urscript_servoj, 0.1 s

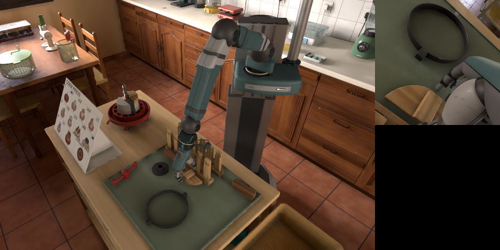R joints 32 56 98 7 10, 532 -272 861, -19 24 -95, 73 -62 -30, 41, tips 15 8 124, 15 85 126, 7 43 74. Torso joints 748. Base. Camera 1242 -128 1715, -76 -15 -63, -17 98 -2
servoj([0.5602, 0.9727, 1.7025, 0.1202, 0.1695])
rq_move(147)
set_thumb([0.015, 0.008, 0.124])
set_index([0.015, 0.085, 0.126])
set_middle([0.007, 0.043, 0.074])
set_torso([0.748])
set_base([0.000, 0.000, 0.0000])

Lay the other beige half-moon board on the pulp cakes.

servoj([0.5596, 0.9850, 1.6983, 0.1113, 0.1693])
rq_move(148)
set_thumb([0.015, 0.009, 0.124])
set_base([0.000, 0.000, -0.0004])
